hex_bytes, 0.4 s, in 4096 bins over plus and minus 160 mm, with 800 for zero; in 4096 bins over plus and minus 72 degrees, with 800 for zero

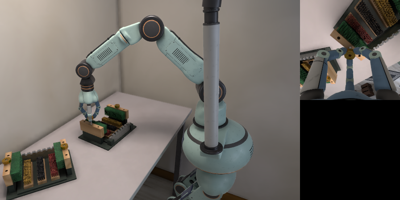R -289 566 964, -1 100 0, 96 1 -28, 21, tips 0 -17 145, 15 10 145, -19 10 146. Base. Camera 714, 1 44 90, 100 -2 0

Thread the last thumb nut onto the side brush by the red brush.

7F180885E7EB8187F1DB07F37F780A8037F27FF8118067F3800800800
